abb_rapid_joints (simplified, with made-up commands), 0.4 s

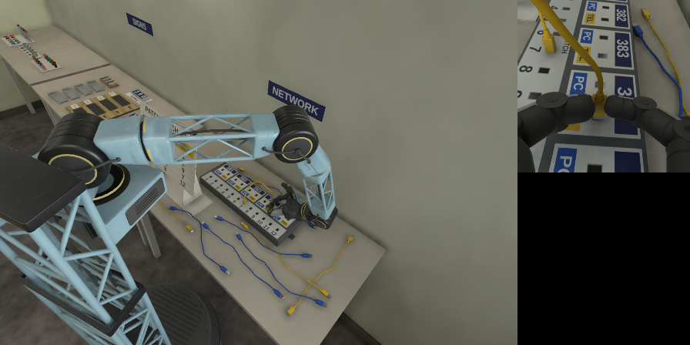R joints 56 84 5 76 45 71 -72, 569 -325 76, 29 83 -47, 95 -31 3, 7, tips 0 -20 157, 30 98 175, 0 10 162, -30 95 176. Torso joints 772. Base. Camera -250 -558 1050, 68 26 -69, 41 -91 6
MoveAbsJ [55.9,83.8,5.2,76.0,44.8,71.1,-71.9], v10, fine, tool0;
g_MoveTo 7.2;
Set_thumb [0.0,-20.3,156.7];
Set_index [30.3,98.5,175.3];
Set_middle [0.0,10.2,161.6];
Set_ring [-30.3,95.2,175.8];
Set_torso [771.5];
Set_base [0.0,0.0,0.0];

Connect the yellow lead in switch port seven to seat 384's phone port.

MoveAbsJ [55.8,84.4,5.3,75.6,44.8,71.0,-71.9], v20, fine, tool0;
g_MoveTo 0.0;
Set_thumb [0.0,-4.4,148.5];
Set_index [30.3,98.4,175.4];
Set_middle [0.0,-17.5,141.5];
Set_ring [-30.3,94.9,175.9];
